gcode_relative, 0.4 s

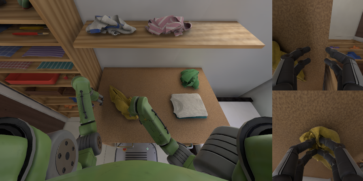R 352 11 861, 25 10 -96, -39 92 0, 1, tips 17 -9 146, 18 9 147, -18 5 145, -18 -7 146. L 427 295 849, 5 0 -100, 0 100 0, 40, tips 18 28 147, 18 -28 147, -18 -28 147, -18 28 147. Base. Head 0 57. Camera 103 2 1521, 54 0 -84, 0 -100 0

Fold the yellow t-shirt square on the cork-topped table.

T1 G91 G1 X-0.4 Y-0.5 Z0.2 A0.0 B0.0 C0.0 S12.4
T1 M100 (thumb) 0.0 -6.4 2.5
T1 M100 (index) 0.0 9.6 3.3
T1 M100 (middle) 0.0 8.6 2.5
T1 M100 (ring) 0.0 -9.1 3.2
T2 G91 G1 X-0.2 Y-0.4 Z0.2 A0.0 B0.0 C0.0 S39.8
